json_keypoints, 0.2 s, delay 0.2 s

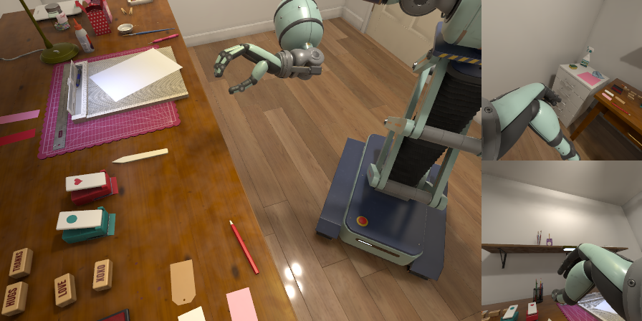R 503 -569 312, 84 -42 -34, -3 -66 75, 31, tips 15 23 124, 21 69 125, 4 70 125, -12 71 122. L 473 90 310, 16 -74 -65, -95 -29 10, 96, tips 15 12 123, 21 -106 124, 4 -106 125, -13 -107 122. Camera 962 -291 687, -55 -30 -78, -45 89 -3
{"right": {"points": [402.5, -517.9, 353.7, 503.7, -552.0, 293.2, 502.3, -585.8, 331.7], "thumb": [15.1, 23.3, 124.3], "index": [20.9, 69.4, 125.4], "middle": [4.1, 69.9, 125.4], "ring": [-12.4, 70.5, 121.7]}, "left": {"points": [453.9, 178.7, 387.8, 418.1, 72.6, 315.6, 528.5, 106.4, 304.2], "thumb": [15.0, 11.9, 123.1], "index": [21.1, -105.6, 124.2], "middle": [4.0, -106.2, 125.3], "ring": [-12.6, -106.9, 121.5]}}

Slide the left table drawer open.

{"right": {"points": [390.3, -462.5, 251.6, 487.9, -518.8, 203.1, 482.1, -543.7, 246.9], "thumb": [15.1, 24.3, 124.3], "index": [20.9, 69.8, 125.6], "middle": [4.1, 70.0, 125.2], "ring": [-12.4, 70.3, 121.7]}, "left": {"points": [453.9, 178.6, 387.8, 418.1, 72.5, 315.5, 528.5, 106.3, 304.3]}}
